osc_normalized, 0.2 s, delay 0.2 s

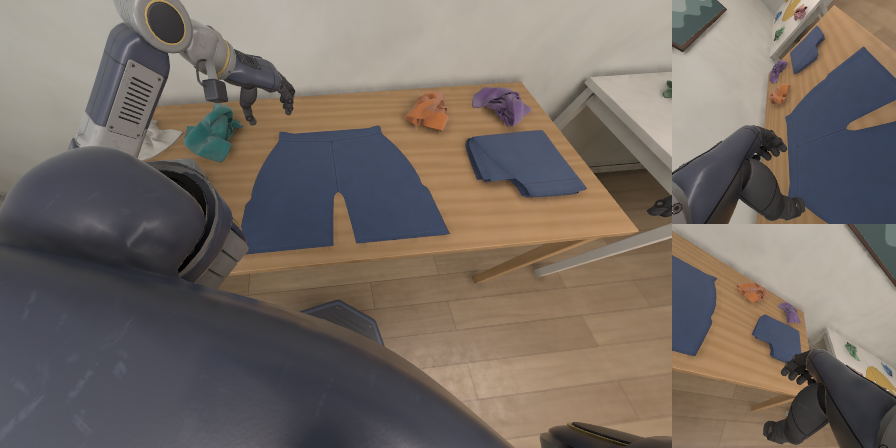R 470 -365 1101, -1 0 -100, 96 26 -1, 68, tips 15 5 124, 21 88 126, 4 89 125, -12 89 122, -27 91 108. L 417 380 1078, 13 18 -98, -83 55 0, 69, tips 15 -5 124, 21 -88 126, 4 -89 125, -12 -89 122, -27 -91 108. Base. Head 29 63. Camera 89 30 1420, 40 22 -89, 48 -88 0

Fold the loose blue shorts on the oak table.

[0.010, 0.099, -0.079, -0.006, 0.005, 0.187, -0.02, 0.000, 0.025, -0.006, 0.000, 0.002, -0.006, 0.000, 0.016, -0.006, 0.000, -0.002, 0.000, 0.002, 0.009, 0.000, 0.148, -0.042, -0.064, 0.031, -0.034, -0.037, -0.02, 0.000, -0.018, -0.006, 0.000, -0.001, -0.006, 0.000, -0.016, -0.006, 0.000, 0.002, 0.000, -0.001, -0.003, 0.000, 0.000, 0.000, 0.000, 0.000, 0.000]
